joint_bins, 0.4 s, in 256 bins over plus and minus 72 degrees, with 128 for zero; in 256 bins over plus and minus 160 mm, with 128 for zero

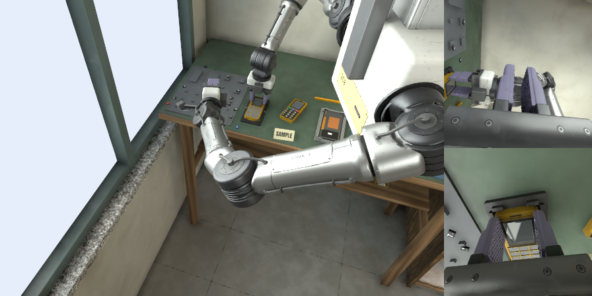R joints 23 84 -74 127 48 -57 -13, 238 -409 894, 0 -2 -100, -93 36 0, 41. L joints 62 -4 -101 72 24 22 130, 416 -297 1045, -12 -99 1, 1 1 100, 14. Torso joints 468. Base. Camera 433 661 1787, -3 -67 -74, -100 4 1

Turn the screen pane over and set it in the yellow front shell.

128 129 128 129 129 128 127 152 128 128 128 128 128 128 128 37 128 128 128 128
